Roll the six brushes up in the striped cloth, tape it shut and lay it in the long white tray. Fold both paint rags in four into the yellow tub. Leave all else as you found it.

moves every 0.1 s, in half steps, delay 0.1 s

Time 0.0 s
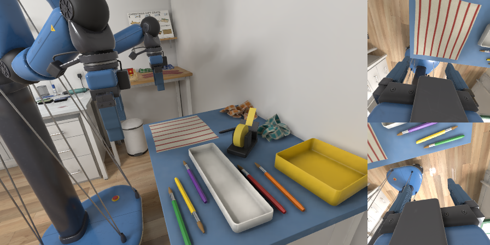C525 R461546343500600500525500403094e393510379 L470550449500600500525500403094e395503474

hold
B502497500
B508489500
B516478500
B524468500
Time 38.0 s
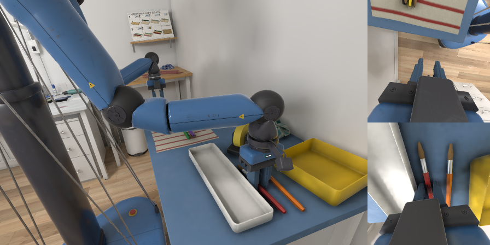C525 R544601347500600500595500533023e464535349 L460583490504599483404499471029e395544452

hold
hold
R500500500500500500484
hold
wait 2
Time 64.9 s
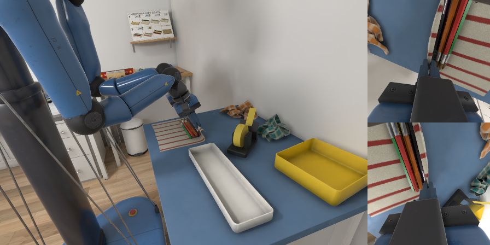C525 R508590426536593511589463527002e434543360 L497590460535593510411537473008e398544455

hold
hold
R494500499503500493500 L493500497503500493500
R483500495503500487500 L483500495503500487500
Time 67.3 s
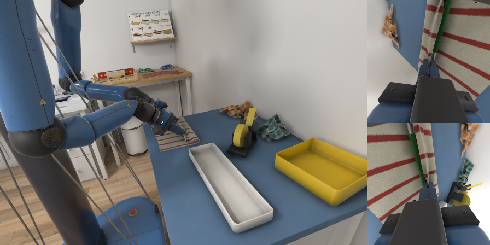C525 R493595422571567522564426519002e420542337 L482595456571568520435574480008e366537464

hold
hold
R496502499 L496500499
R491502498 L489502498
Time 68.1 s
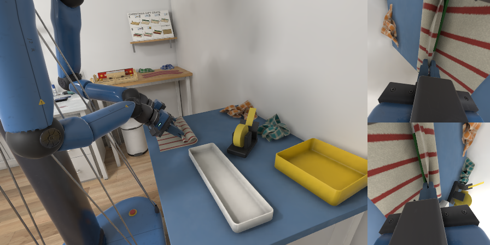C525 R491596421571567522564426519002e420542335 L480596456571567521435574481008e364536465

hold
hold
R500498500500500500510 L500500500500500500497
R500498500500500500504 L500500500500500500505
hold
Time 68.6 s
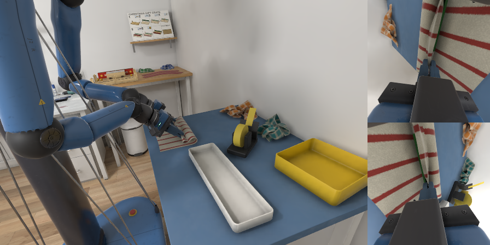C525 R491596421571567522564426519002e420542335 L480596456571567521435574481008e364536466

hold
L500498500500500500510
R500500500500500500505
hold
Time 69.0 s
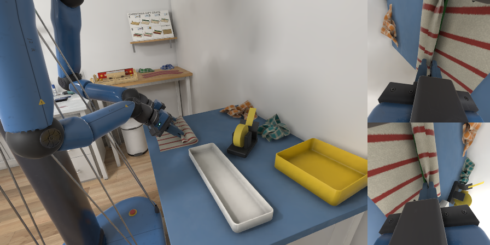C525 R491596421571567522564426519003e420542335 L480596456571567521435574481016e364536466

hold
hold
L500500500500500500492
hold
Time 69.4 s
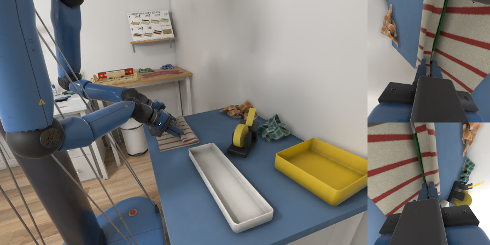C525 R491596421571567522564426519006e420542335 L480596456571567521435574481016e364536466

hold
hold
hold
R500500500500500500504 L500500500500500500505
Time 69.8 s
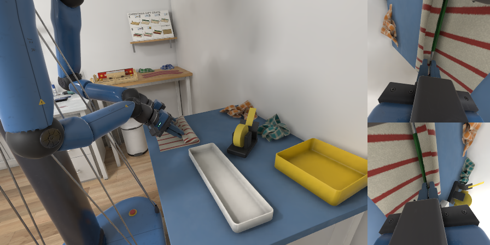C525 R491596421571567522564426519006e420542335 L480596456571567521435574481006e364536466

hold
R500498500 L500498500
hold
R498500500500500500503 L500500500500500500503
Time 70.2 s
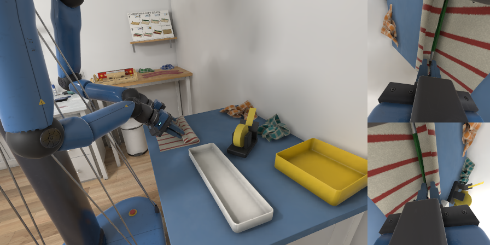C525 R491596421571567522564426519010e420542335 L480596456571567521435574481011e364536466

R498500500 L500500500
R500498500500500500504 L500498500500500500504
hold
R498498498 L498498498
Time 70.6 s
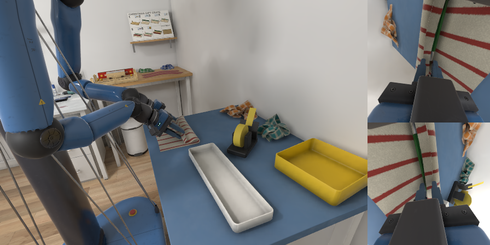C525 R490596421571567522564426519017e420542335 L480596456571567521435574481018e364536466

R493498497 L494498499
R489498496500500500504 L487498498500500500503
R483498495 L481496496
R476496495500500500503 L476496493500500500504
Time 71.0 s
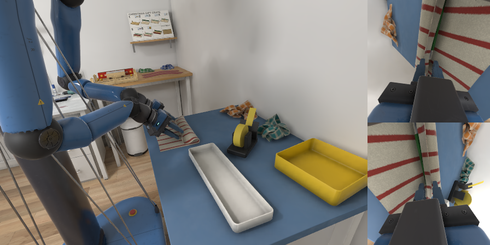C525 R489595421571567522564426519021e420542334 L478595455571567521435574481021e363536467

R474492493498500500500 L474494493498498502500
R476490493499500504505 L476490495499500504505
R478484494497500507500 L478482494499500506500
R479476496497500507500 L478478494497500507500
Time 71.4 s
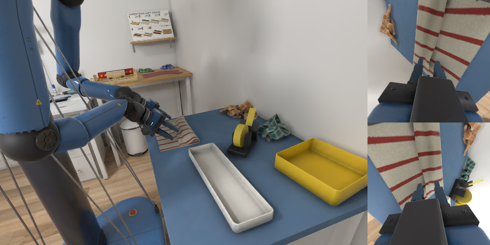C525 R483593419569569521566427520029e420541331 L472593454569569521434572480030e361534471

R487484497 L487484497
hold
R500500500
hold
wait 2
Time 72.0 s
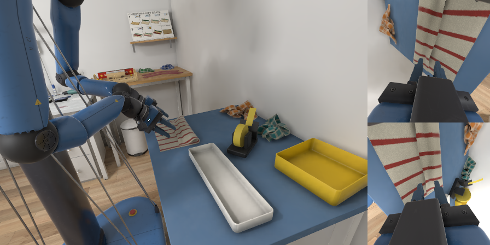C525 R481591419568571521568429521029e420541330 L470591453568571520432570479030e359533472

R500494500 L500494500
R500482500e500482502 L500482500e502482500
R500470500e500466502 L500468500e502466500
R500464500e500460502 L500464498e502460500
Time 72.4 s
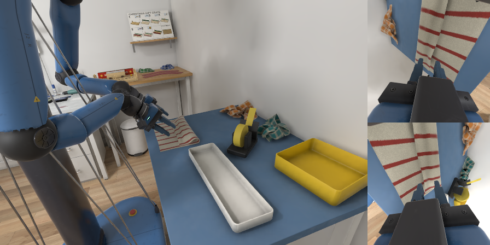C525 R481588419568571521568429521029e420540330 L470588453568571520432570479030e359531472

R500470500e500468500 L500472500e502470500
R500484500e500484500 L500484500e500484500
hold
hold
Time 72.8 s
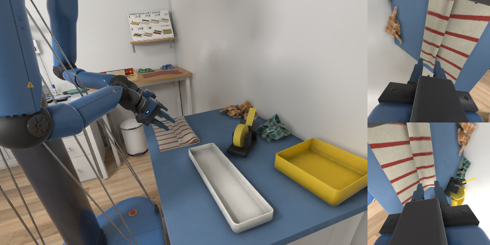C525 R481583419568571521568429521029e421533330 L470583453568571520432570479030e359525472

hold
hold
R509502504499498515509 L513502502494502511509
R520504510499498527517 L525506501488504523517
R526504515500496529500 L531504500484506524500
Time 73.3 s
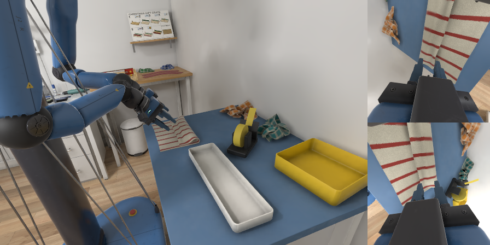C525 R482583419562576521572434522029e420533331 L472583453563575517428566478030e360525470

R524504516500496529525 L530504498484506524526
R521504514500496529500 L528506498484506524500
R519506514500496529508 L526506497485506526521
R519506514500496529500 L524504497487506525500
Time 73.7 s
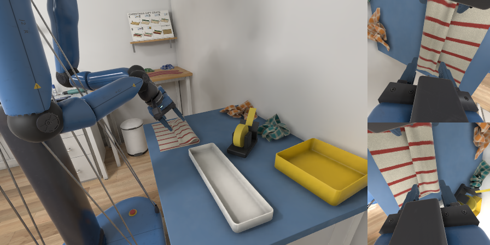C525 R487584423543587522584452524061e420535340 L479585453549587504416548474062e369531459

R519504514500498529504 L524504497487506525505
R521506514495498527500 L526508497489502527500
R522510516491500528505 L528510496491500526504
R522512516491500528500 L528512496491500528500
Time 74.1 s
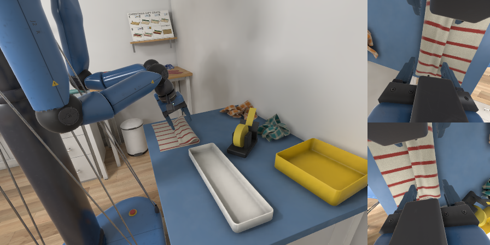C525 R492586426523595521592472527072e426536351 L484586452531595495408528473072e384535455

R519514514493500528505 L524514497491500528505
R513516512493500528500 L518514496493500528500
R508514509493500526500 L511514496493500526500
R503514504493500518500 L505514497495500517500
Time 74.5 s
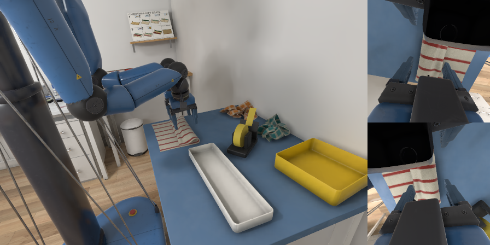C525 R496589429501599515596494528077e437534362 L489589451510599488404506473077e402536455

R498516500 L500516498498500509500
R498516500 L498516498
R498518498500500500500 L498518500
R500520500 L498520500
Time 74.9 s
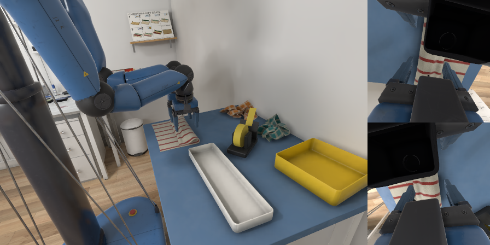C525 R496593429496599513596500528077e441533366 L489593451503599487404499472077e408535456

R500522500 L500522500
R500522500 L500522500
R500522500 L500522500
R500512500
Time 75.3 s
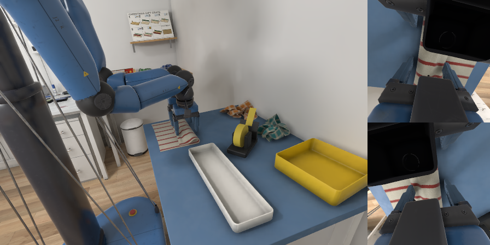C525 R496598429496599513596501528077e441533366 L489598451503599487404500472077e408535456

L500502500
hold
hold
R500502500500500500494 L500502500500500500494
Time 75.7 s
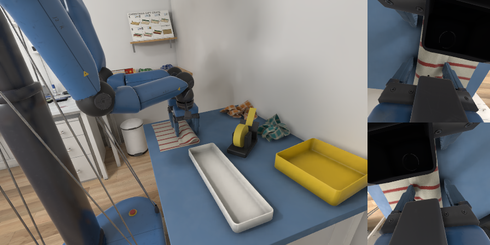C525 R496599429496599513596500528077e441533366 L489599451504599487404500472077e408535456

R500504500
L500502500
hold
R500498500500500500495 L500500500500500500494
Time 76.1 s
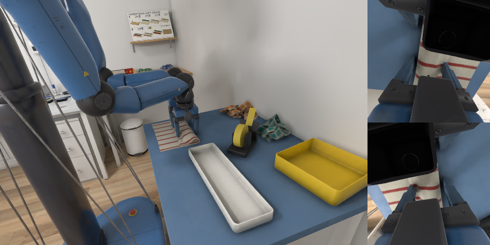C525 R496600429496599513596500528071e441533366 L489600451503599487404500472071e408535456

R500500500500500500495
R500500500
hold
R500500500500500500494 L500500500500500500494
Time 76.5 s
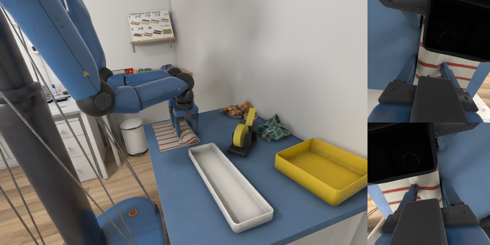C525 R496600429496599513596500528066e441533366 L489600451503599487404500472066e408535456

hold
R500498500500500500495 L500498500500500500495
hold
R500500500
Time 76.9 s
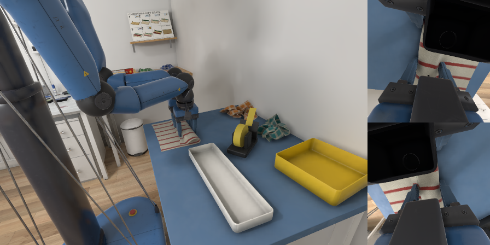C525 R496600429496599513596501528055e441533366 L489600451503599487404500472055e408535456

hold
hold
hold
hold
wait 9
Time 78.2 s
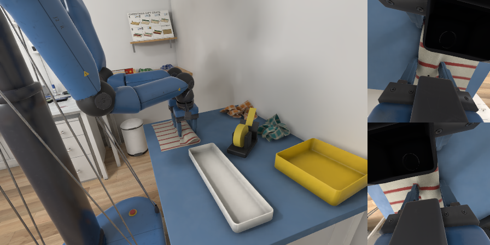C525 R496600429496599513596501528055e441533366 L489600451503599487404500472055e408535456

hold
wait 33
R500500500500500500495 L500500500500500500495
hold
R500500500500500500495 L500500500500500500495
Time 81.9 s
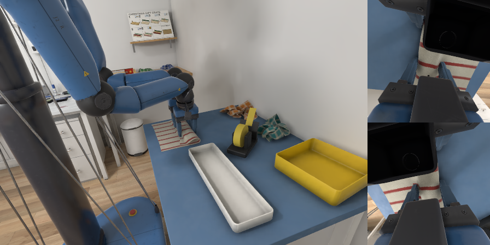C525 R496600429496599513596501528055e442533366 L489600451503599487404500472055e408535456

hold
hold
R500500500500500500497
hold
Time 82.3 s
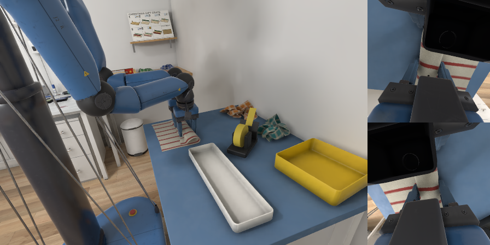C525 R496600429496599513596501528050e442533366 L489600451503599487404500472050e408535456

hold
R500498500500500500509
R500498500500500500490
hold
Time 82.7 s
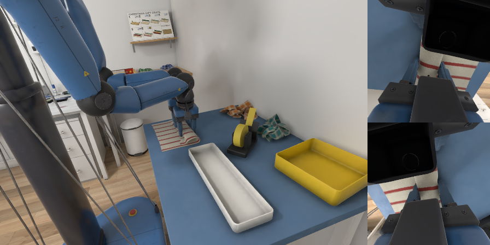C525 R496600429496599513596501528047e442533366 L489600451503599487404500472050e408535456

hold
hold
R500500500500500500510
hold
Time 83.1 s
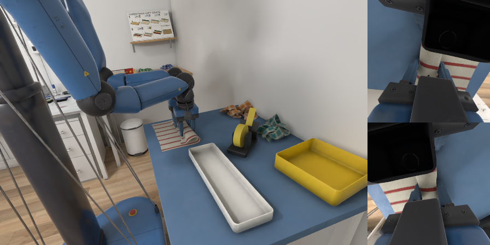C525 R496600429496599513596501528040e442533366 L489600451503599487404500472050e408535456

hold
hold
hold
hold
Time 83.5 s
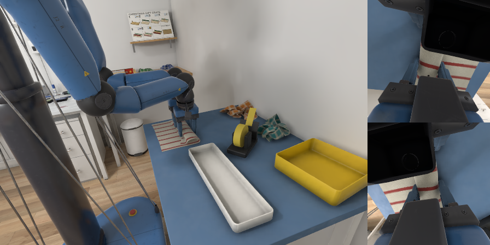C525 R496600429496599513596501528050e442533366 L489600451503599487404500472050e408535456

hold
hold
hold
hold
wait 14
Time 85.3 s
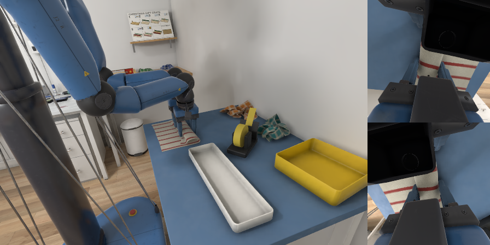C525 R496600429496599513596501528050e442533366 L489600451503599487404500472050e408535456

hold
hold
hold
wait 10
R500500500500500500495 L500500500500500500495
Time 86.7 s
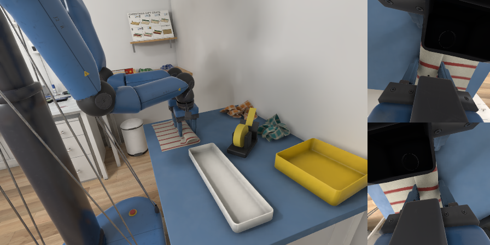C525 R496600429496599513596501528050e442533366 L489600451503599487404500472050e408535456

hold
R500498500500500500495 L502498500500500500495
L502498500500500500497
R500500500500500500497
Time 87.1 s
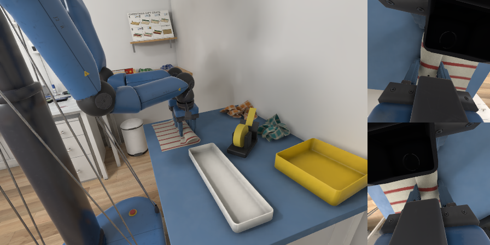C525 R496600429496599513596501528045e442533366 L490600451503599487404500472045e408535456

hold
L498500500500500500509
hold
R500500500500500500497 L500500500500500500497
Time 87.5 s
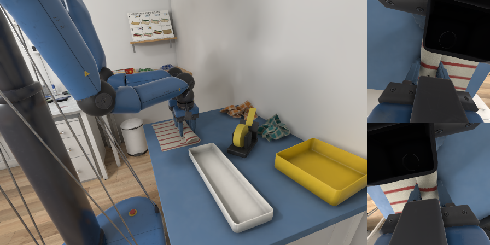C525 R496600429495599513596501528042e442533366 L490600451503599487404499472042e408535456

hold
hold
hold
hold
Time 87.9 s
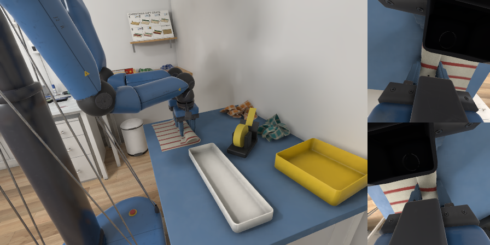C525 R496600429496599513596501528039e442533366 L490600451503599487404499472039e408535456

hold
hold
hold
hold
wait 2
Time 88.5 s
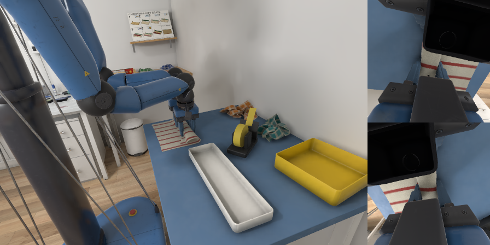C525 R496600429496599513596501528039e442533366 L490600451503599487404499472039e408535456

hold
hold
hold
hold
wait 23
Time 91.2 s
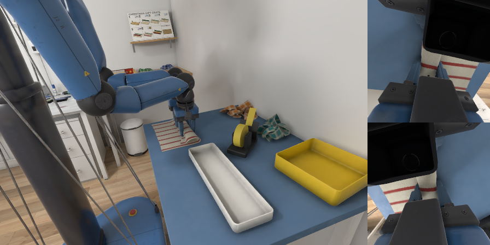C525 R496600429496599513596501528039e442533366 L490600451503599487404499472039e408535456

hold
hold
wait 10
R500498500500500500495 L500500500500500500495
hold
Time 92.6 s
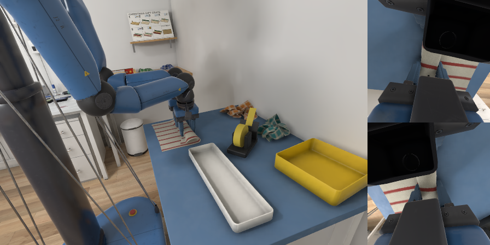C525 R496600429496599513596501528039e442533366 L490600451503599487404499472039e408535456

R502500500500500500495 L502498500500500500495
hold
R500500500 L500500500500500500505
R496502499500500500496
